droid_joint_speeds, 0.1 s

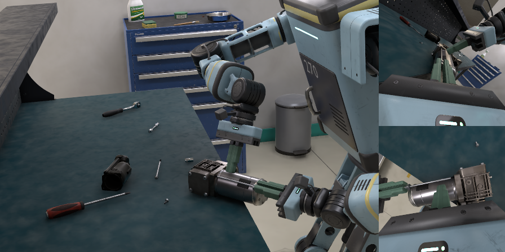R joints 90 10 -98 113 -134 75 62, 373 83 86, 32 30 -90, 71 -70 2, 0. L joints 14 65 -59 120 -123 -35 -5, 318 178 68, 70 -71 1, -67 -65 36, 7. Torso joints 468. Base. Camera 655 1385 697, -13 -93 -34, -99 15 -5

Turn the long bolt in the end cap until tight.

[0.00, 0.00, 0.00, 0.00, 0.00, 0.00, 0.00, 1.00, 0.00, 0.00, 0.00, 0.00, 0.00, 0.00, 0.00, 1.00, 0.000, 0.000, 0.000, 0.00]
